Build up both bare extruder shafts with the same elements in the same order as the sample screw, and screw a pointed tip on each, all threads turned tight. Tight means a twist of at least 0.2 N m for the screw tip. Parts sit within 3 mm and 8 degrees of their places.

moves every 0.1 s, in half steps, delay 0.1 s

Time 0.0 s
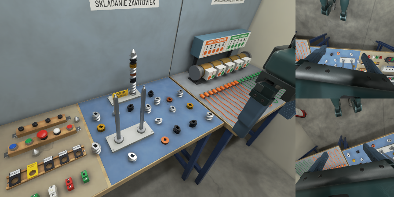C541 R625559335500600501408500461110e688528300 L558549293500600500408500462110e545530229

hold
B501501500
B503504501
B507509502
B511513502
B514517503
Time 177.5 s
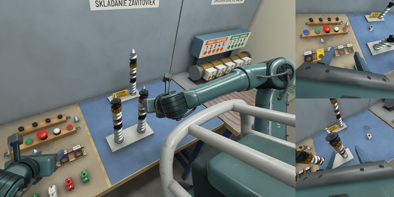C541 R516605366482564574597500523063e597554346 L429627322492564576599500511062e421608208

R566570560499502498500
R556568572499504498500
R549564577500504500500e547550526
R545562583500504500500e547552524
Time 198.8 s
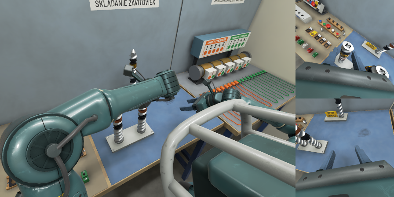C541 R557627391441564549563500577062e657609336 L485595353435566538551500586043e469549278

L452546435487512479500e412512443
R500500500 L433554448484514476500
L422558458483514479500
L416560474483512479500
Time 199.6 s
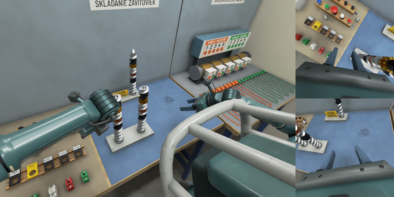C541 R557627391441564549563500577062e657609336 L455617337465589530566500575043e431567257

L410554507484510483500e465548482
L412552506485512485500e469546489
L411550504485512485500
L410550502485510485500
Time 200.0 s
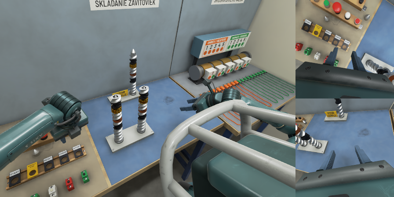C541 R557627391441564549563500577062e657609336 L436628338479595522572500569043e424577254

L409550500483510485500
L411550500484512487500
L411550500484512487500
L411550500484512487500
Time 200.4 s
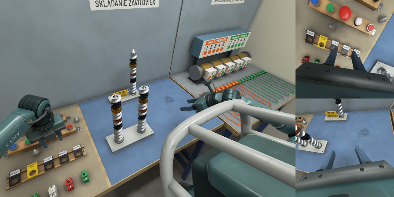C541 R557627391441564549563500577062e657609336 L418638339490599513577500564043e422583257

L418546499485510489500
L430536498488508492500
L451524501493506494500
L474512500497504497500
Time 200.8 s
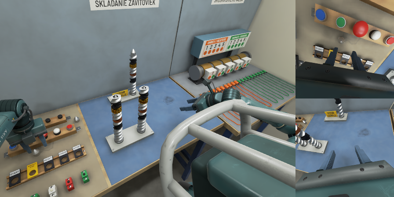C541 R557627391441564549564500577062e657609336 L400648338499600501581500558043e422592266

hold
hold
hold
L495514504
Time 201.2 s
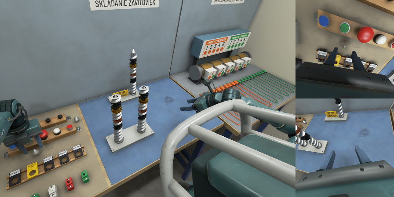C541 R557627391441564549564500577062e657609336 L398649338500600500582500557043e422593267

L492530506
L490542506
L491542504
L497536503
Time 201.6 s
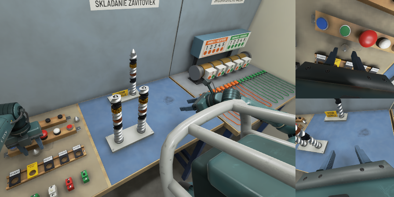C541 R557627391441564549563500577062e657609336 L396655339500600500582500557043e422595269

L499528503
L500514500
hold
L500500500
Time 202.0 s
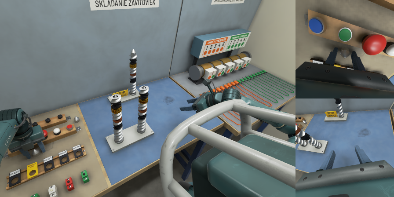C541 R557627391441564549563500577062e657609336 L396661340500600500582500557043e422598270

L500500500500500500460
L500500500500500500460
L500500500500500500460
L500500500500500500465
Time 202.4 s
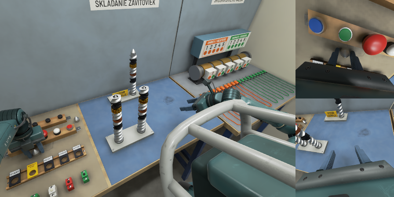C541 R557627391441564549563500577062e657609336 L396661340500600500582500557030e422598269

hold
hold
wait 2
R500496500 L500496500e503488501
R500484500e500482500 L500484500e503476503
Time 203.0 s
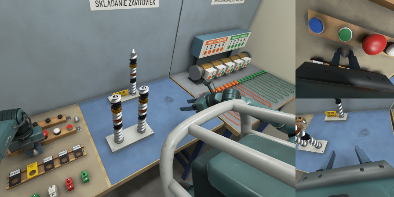C541 R557627391441564549563500577062e657609336 L396661340500600500582500557025e422598269

R500468500e500466500 L500466500e501464502
R500454500e500456500 L500452500e500456500
R500446500e499452503 L500444500e500452500
R500448500e498454501 L500446500e501452502
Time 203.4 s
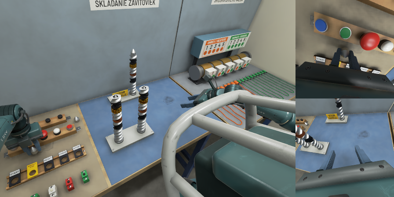C541 R557620391441564549564500577062e657603336 L396654340500600500582500557025e422591270

R500456500e500456500 L500454500e501456502
R500458500e500458500 L500458500e501458502
R500462500e500462500 L500464500e500462500
R500474500e501464497 L500474500e498468501
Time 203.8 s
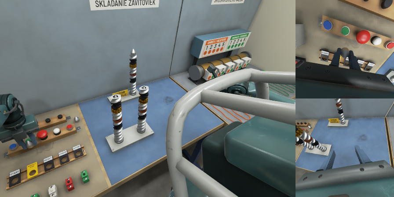C541 R557610391441564549564500577062e657594337 L396644340500600500582500557025e422581270

hold
hold
hold
hold
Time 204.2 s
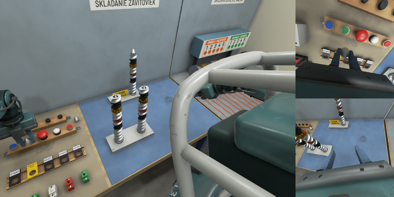C541 R557607391441564549564500577062e657589336 L396641340500600500582500557025e422577270

hold
L515478505500494500500
L532458509500486500500
L558442515498478501500
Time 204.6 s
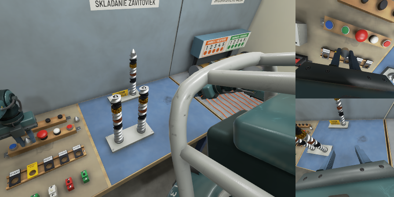C541 R557607392441564549564500577062e657589336 L396639340500600500581500559025e422576270

L575436519498470501500
L587432523501464502500
L589432522500462500500
L592432523500462500500
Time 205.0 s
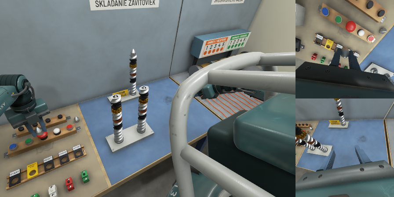C541 R557607392441564549564500577062e657589336 L411626344499600500567500574025e424568269

L588434524500462500500e530454520
L590432524500462500500
L588432524500462500500
L588432524500462500500
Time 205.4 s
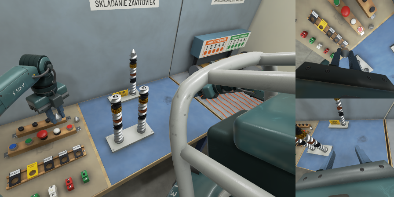C541 R557607392441564549564500577062e657589336 L433610349500600500541500591025e432557275

L590432524500460500500
L590432524500460500500
L590434526501460502500
L590438526501460502500
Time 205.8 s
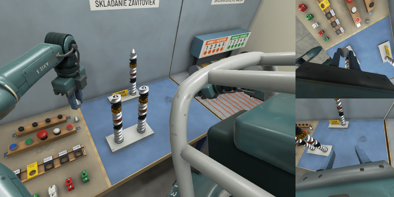C541 R557607391441564549564500577062e657589336 L450597353500600500517500599025e440551279

L590442524500460500500
L587452523500460500500e565470527
L588462520500460500500
L586480519501462502500
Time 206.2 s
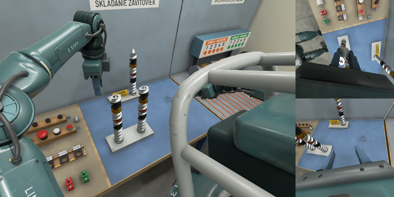C541 R557607392441564549564500577062e657589336 L469585358500600500487500599025e453544286

L580496515501464502500
L565508512502470499500
L546514507502476499500
L523512503
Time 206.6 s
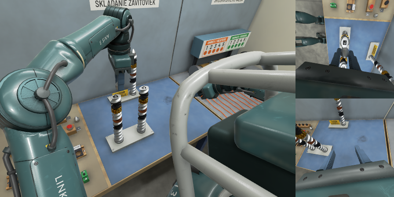C541 R557607392441564549564500577062e657589336 L486584362499600500462500593025e464541291

hold
L500500500499500498500
hold
L496500500500500500500
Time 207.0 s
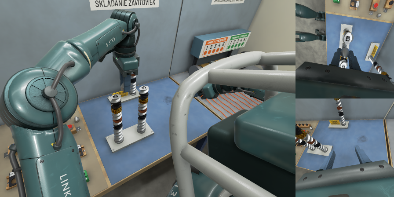C541 R557607391441564549564500577062e657589336 L489585362500600500457500590025e465541292

L482500492
L469502487
L463504485
L469506487
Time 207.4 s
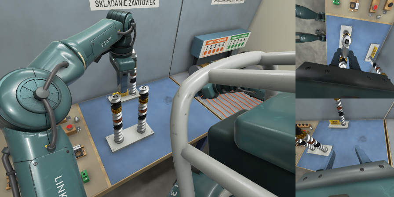C541 R557607392441564549564500577062e657589336 L486585361500600500457500590025e463541290

L482508492
L492510497
L497512499
L500514500
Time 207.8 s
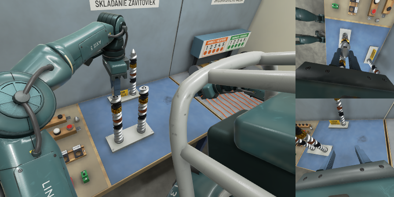C541 R557607391441564549564500577062e657589336 L481587359500600500457500590025e459541288

L500514500
L500512500
L500506500
L500502500
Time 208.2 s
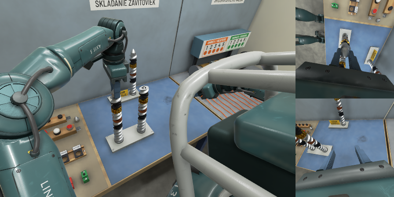C541 R557607392441564549564500577062e657589336 L481590359500600500457500590025e458542288

hold
hold
L500496500
L500492500
L500490500
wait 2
L500500500
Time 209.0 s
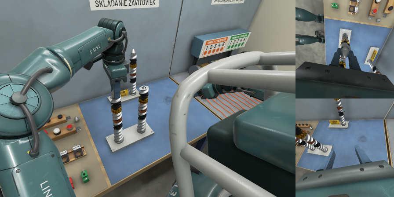C541 R557607392441564549564500577062e657589336 L481590359500600500457500590025e458542287

L500510500498508501500
L500510500498546501500
L500502500499586498500
L500502500499606498500
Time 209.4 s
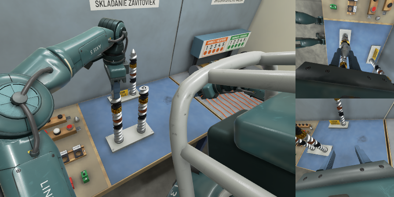C541 R557607391441564549564500577062e657589336 L481590359499600500470500595025e457543288

L500502500499608498500
L501502502499612498500e492516506
L501502502497610497500
L501502502497610499500
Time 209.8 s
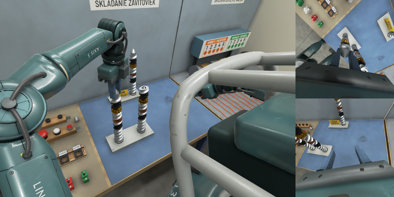C541 R557607391441564549564500577062e657589336 L481590358499600500547500588025e454546289

L501502502499612498500
L502502504499612498500
L502502504499612498500
L502502504499612498500
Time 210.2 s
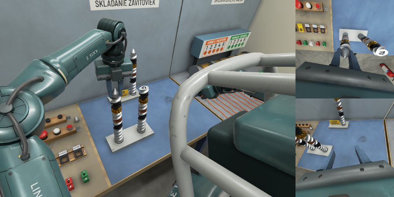C541 R557607391441564549564500577062e657589336 L481590358499600500596501527024e452550291

L503502503499610498500e494512507
L503502503498612496500
L503502503498612496500
L505502502497612497500
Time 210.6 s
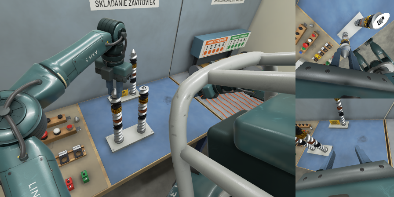C541 R557607391441564549564500577062e657589336 L481590358499600500586501448024e450554292

L505502502497610497500
L505502502497612497500e500508504
L505502502498612496500e502496499
L507502501497612497500
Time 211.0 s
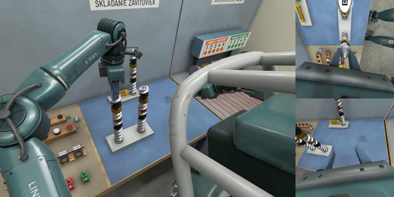C541 R557607391441564549564500577062e657589336 L480590358499600501511501401024e450556293

L506502500497612497500e502504504
L506502500497612497500e504494500
L506502500497610497500
L506502500495610498500e504504505
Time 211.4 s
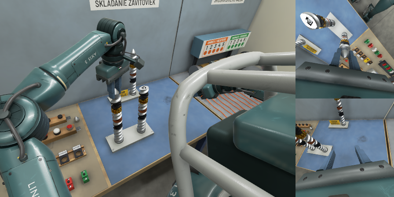C541 R557607391441564549564500577062e657589336 L480590359499600501435500424024e449556293

L506502500495612498500e505498502
L506502500497614497500
L506502498497604499500
L506502498497566499500
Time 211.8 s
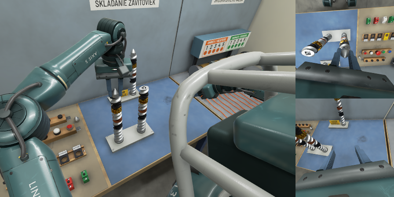C541 R557607391441564549564500577062e657589336 L481590359499600500400499494024e449557294

hold
hold
L504502498
L504504498499500498513
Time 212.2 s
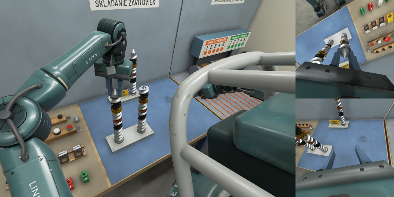C541 R557607392441564549564500577062e657589336 L481590359499600500401499514024e449558294

hold
hold
L502500499498500501500
L502500499498494501500
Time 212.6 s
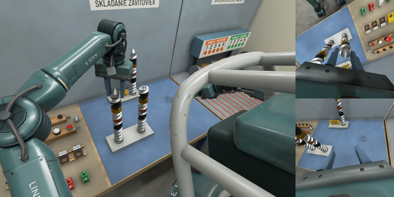C541 R557607391441564549564500577062e657589336 L481591359500600500401500514037e449558294

L500498500501456502500e504486494
L498498501501414502500
L500498500501394502500
L500502500503392501500
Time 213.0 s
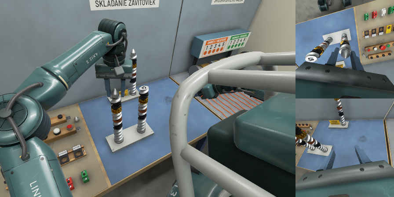C541 R557607391441564549564500577062e657589336 L481590359499600500402499482037e450556294

L500500500503390501500
L500500500501388502500e507480491
L500498500501388502500
L500498500501390502500
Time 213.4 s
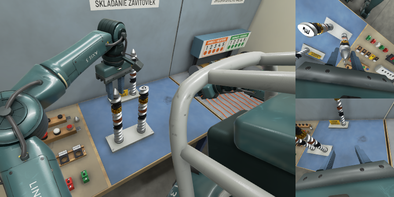C541 R557607392441564549564500577062e657589336 L481591359499600500453499412037e451552292

L498500501501392502500
L500500500501392502500
L500500500503390501500e510480492
L500498500503390501500
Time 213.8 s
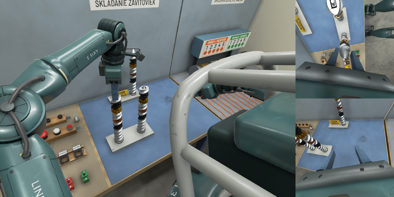C541 R557607392441564549564500577062e657589336 L481590359500600499521499402037e452550291

L500498500501390502500
L500500500501390502500
L498500501501390502500e516478491
L500498500501390502500
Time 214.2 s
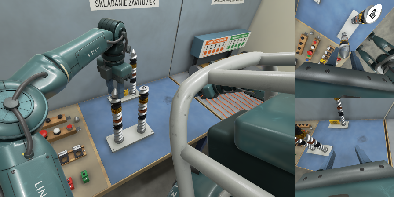C541 R557607392441564549564500577062e657589336 L481590359500600500585500448037e455546289

L500498500501390502500
L500500500501390502500
L500500500501390502500
L500500500501390502500e523478493
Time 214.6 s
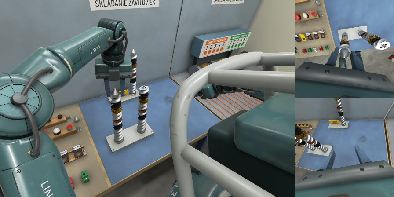C541 R557607392441564549564500577062e657589336 L481590359500600500597500526037e458542288

L500498500501390502500
L500498500501390502500
L500500500501390502500e510492498
L500500500501390502500e498502501
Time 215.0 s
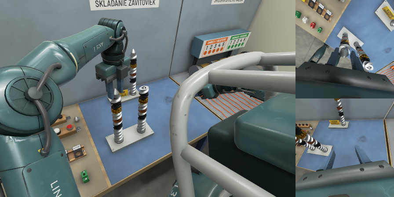C541 R557607391441564549564500577062e657589336 L481590359500600500548500588037e463537286

L500500500501390502500e496502502
L498500501501390502500e500502500
L500498500501392502500
L500498500501398502500
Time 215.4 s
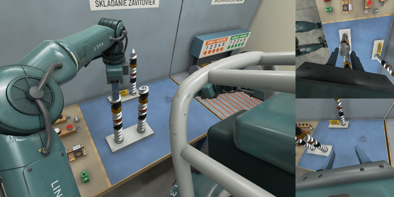C541 R557607391441564549564500577062e657589336 L481590359500600500460500592037e463537286

L500498500501434502500
L500500500500476500500
hold
L500500500500500500463
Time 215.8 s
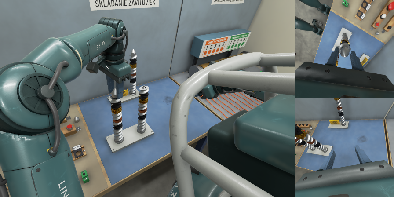C541 R557607391441564549564500577062e657589336 L481590359500600500428500570037e465536285

L500500500
hold
hold
L500502500500508500500
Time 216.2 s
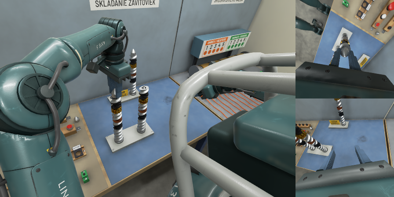C541 R557607391441564549564500577062e657589336 L481590359500600500428500569025e465536285

L500502500500546500500
L500502500499588498500
L500502500497610499500
L500502500497614499500
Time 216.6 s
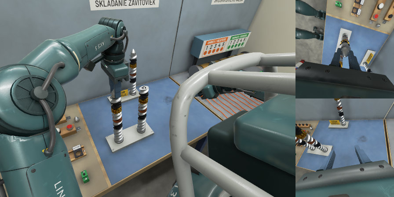C541 R557607391441564549564500577062e657589336 L481590359499600500454499589024e463537286

L500502500497612497500
L499502503497612497500
L499502503497614499500e484518509
L499502503497614499500
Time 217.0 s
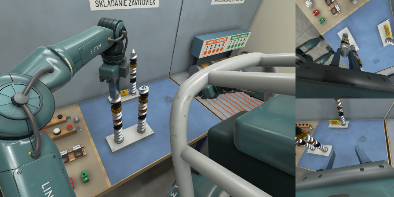C541 R557607391441564549564500577062e657589336 L481590358500600500544500590024e457543288

L499502503497612499500
L500502504499612498500
L502504504499612498500
L502504504499612498500e492516508
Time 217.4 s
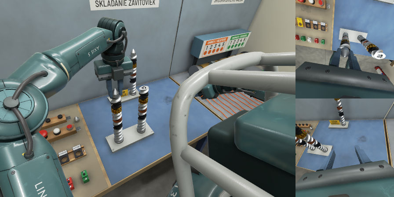C541 R557607391441564549564500577062e657589336 L481590358499600500593501537024e455546289

L502504504498612496500
L502504504498612496500
L502504504498614496500
L504504505498614496500
